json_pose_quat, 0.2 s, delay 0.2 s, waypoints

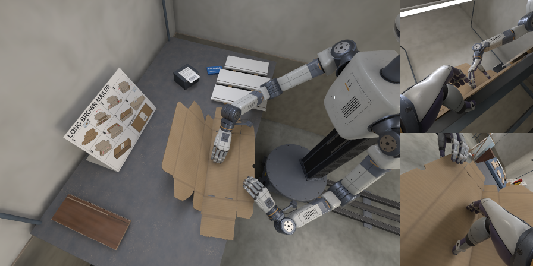R 637 45 14, 19 -2 -98, 23 97 3, 96, tips 15 -13 123, 21 104 125, 4 105 126, -12 107 121, -28 103 103. L 522 226 16, 51 -74 -44, -25 37 -90, 50, tips 15 -14 124, 21 -79 125, 4 -79 125, -12 -80 122, -27 -82 109. Base. Camera 779 491 982, -4 -50 -86, -100 9 0
{"right": {"position": [0.637, 0.045, 0.014], "rotation": [0.094, 0.115, 0.989, 0.002], "gripper": 0.096, "thumb": [0.015, -0.013, 0.123], "index": [0.021, 0.104, 0.125], "middle": [0.004, 0.105, 0.126], "ring": [-0.012, 0.107, 0.121], "little": [-0.028, 0.103, 0.103]}, "left": {"position": [0.522, 0.226, 0.016], "rotation": [0.157, -0.249, 0.813, -0.503], "gripper": 0.050, "thumb": [0.015, -0.014, 0.124], "index": [0.021, -0.079, 0.125], "middle": [0.004, -0.079, 0.125], "ring": [-0.012, -0.080, 0.122], "little": [-0.027, -0.082, 0.109]}, "base": [0.000, 0.000, 0.000]}

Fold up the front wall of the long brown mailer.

{"right": {"position": [0.637, 0.044, 0.002], "rotation": [0.086, 0.116, 0.989, -0.009], "gripper": 0.089, "thumb": [0.015, -0.012, 0.123], "index": [0.021, 0.097, 0.127], "middle": [0.004, 0.109, 0.126], "ring": [-0.013, 0.107, 0.122], "little": [-0.028, 0.104, 0.102]}, "left": {"position": [0.532, 0.225, 0.066], "rotation": [0.162, -0.245, 0.826, -0.481], "gripper": 0.042, "index": [0.021, -0.079, 0.126]}}
